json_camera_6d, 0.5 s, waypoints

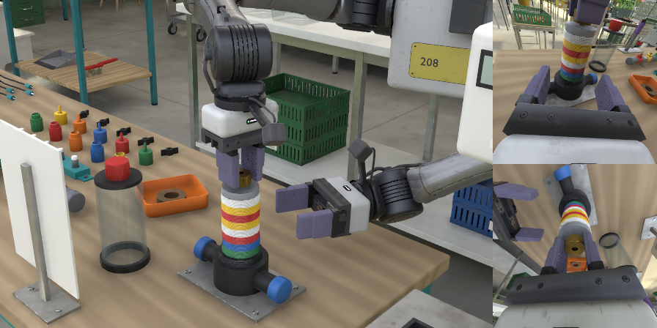R -9 12 929, 0 91 41, -81 24 -54, 29. L 72 73 986, -95 13 -30, -33 -39 86, 74. Base. Camera 582, 0 -91 -41
{"right": {"position": [-0.009, 0.012, 0.929], "rotation": [0.592, 0.334, -0.733, -0.806, 0.243, -0.540], "gripper": 0.029}, "left": {"position": [0.072, 0.073, 0.986], "rotation": [0.005, -0.910, -0.414, -0.325, -0.393, 0.860], "gripper": 0.074}, "base": [0.000, 0.000, 0.000]}

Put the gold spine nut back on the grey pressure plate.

{"right": {"position": [-0.009, 0.012, 0.929], "rotation": [0.593, 0.334, -0.733, -0.806, 0.243, -0.540], "gripper": 0.044}, "left": {"position": [0.071, 0.073, 0.986], "rotation": [0.003, -0.910, -0.415, -0.326, -0.393, 0.860], "gripper": 0.074}, "base": [0.000, 0.000, 0.000]}
